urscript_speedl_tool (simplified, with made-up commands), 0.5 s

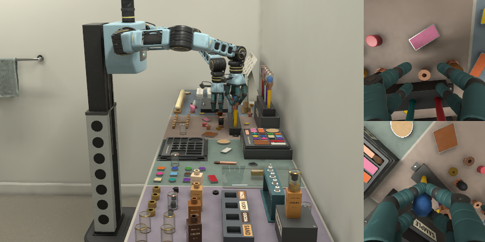R 236 453 1923, 0 100 -1, -66 0 75, 0, tips 20 -3 130, 19 6 131, -19 1 128, -19 -8 131. L 171 534 2138, 0 100 0, 19 0 98, 37, tips 19 26 131, 19 -27 131, -19 -27 131, -19 27 131. Base. Camera 1424, 0 27 96, 100 2 0

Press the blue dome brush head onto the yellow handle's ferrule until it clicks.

right: speedl(in_tool([-0.001, -0.002, -0.017, 0.00, 0.00, 0.00]), a=5)
right: rq_move(254)
right: set_thumb([0.000, 0.000, 0.000])
right: set_index([0.000, 0.000, 0.000])
right: set_middle([0.000, 0.000, 0.000])
right: set_ring([0.000, 0.000, 0.000])
left: speedl(in_tool([-0.002, 0.000, 0.001, 0.00, 0.00, 0.00]), a=5)
left: rq_move(171)
left: set_thumb([0.000, 0.000, 0.000])
left: set_index([0.000, 0.000, 0.000])
left: set_middle([0.000, 0.000, 0.000])
left: set_ring([0.000, 0.000, 0.000])
set_base([0.000, 0.000, 0.000])
